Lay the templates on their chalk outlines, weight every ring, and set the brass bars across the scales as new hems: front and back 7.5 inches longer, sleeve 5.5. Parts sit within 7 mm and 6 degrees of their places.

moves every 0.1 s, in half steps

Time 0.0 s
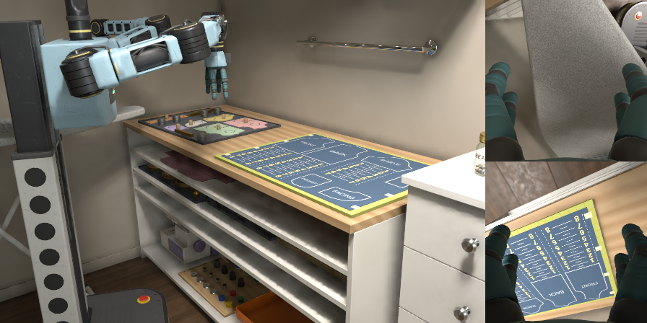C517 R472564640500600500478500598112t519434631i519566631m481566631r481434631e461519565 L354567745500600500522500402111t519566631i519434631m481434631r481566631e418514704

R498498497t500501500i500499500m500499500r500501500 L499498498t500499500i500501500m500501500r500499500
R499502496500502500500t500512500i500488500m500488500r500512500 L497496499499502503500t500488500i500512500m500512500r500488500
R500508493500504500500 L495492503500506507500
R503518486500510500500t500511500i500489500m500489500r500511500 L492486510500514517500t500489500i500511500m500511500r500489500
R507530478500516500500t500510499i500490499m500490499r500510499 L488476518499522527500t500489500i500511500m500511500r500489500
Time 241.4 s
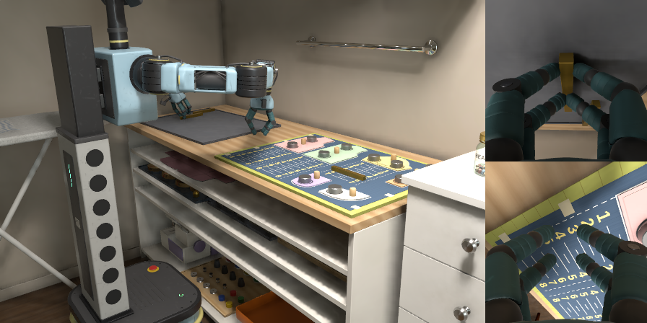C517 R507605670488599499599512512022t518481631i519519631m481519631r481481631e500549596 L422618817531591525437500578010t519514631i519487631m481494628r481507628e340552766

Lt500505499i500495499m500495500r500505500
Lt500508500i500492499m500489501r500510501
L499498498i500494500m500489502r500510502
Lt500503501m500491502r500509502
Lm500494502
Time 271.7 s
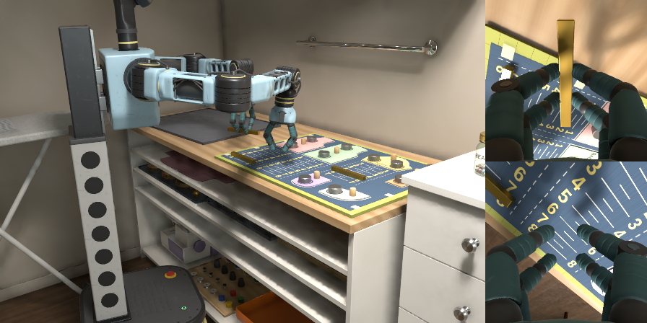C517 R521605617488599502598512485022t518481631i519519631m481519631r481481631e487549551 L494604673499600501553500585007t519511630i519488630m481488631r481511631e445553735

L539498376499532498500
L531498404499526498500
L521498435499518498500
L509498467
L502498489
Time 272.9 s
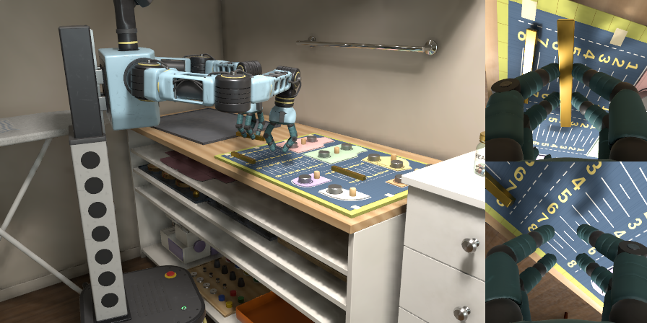C517 R521605617488599502598512485022t518481631i519519631m481519631r481481631e487549551 L499604656500600501566500576007t519511630i519488630m481488631r481511631e453553717

hold
hold
B500499499
B502494490
B506484473
B509474455
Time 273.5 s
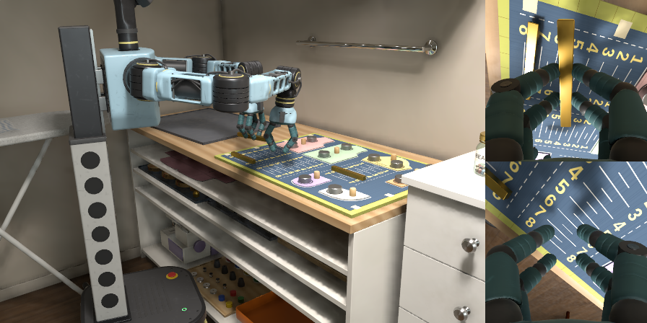C517 R522605611489599502598511481022t518481631i519519631m481519631r481481631e486549546 L501604651500600500568500573007t519511630i519488630m481488631r481511631e458553712

L502500492 B511467443
B512464438
B511465442
Lt500476487m500539471 B509472453
B506483469
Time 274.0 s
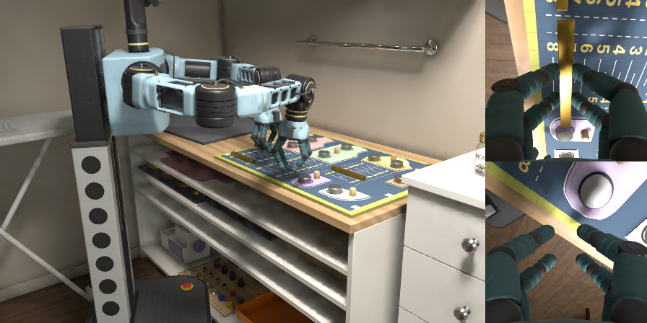C517 R525606569489599505592512462022t518481631i519519631m481519631r481481631e476549513 L513605612500600501581500558007t519511630i519488630m481488631r481511631e482553683

hold
L498496511497500499500
hold
hold
hold
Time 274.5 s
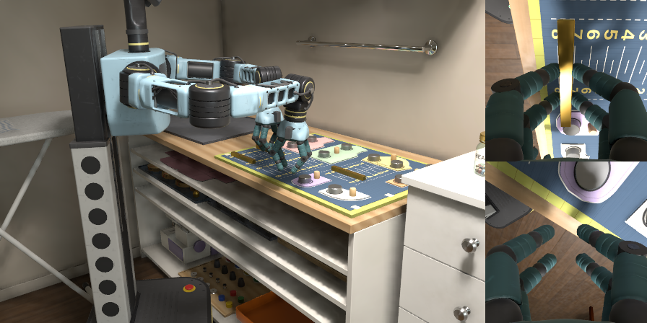C517 R525605566489599505591512460022t518481631i519519631m481519631r481481631e475549511 L513604610500600500583500556007t519511630i519488630m481488631r481512631e484553680

hold
hold
hold
L497498502
hold
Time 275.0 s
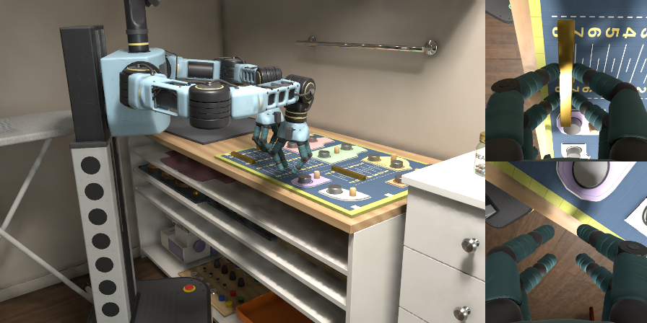C517 R525605566489599505591512460022t518481631i519519631m481519631r481481631e475549511 L513604609500600500583500556007t519511630i519488630m481488631r481512631e484553680

hold
hold
L501526502
L504552499500502500500
L504568499
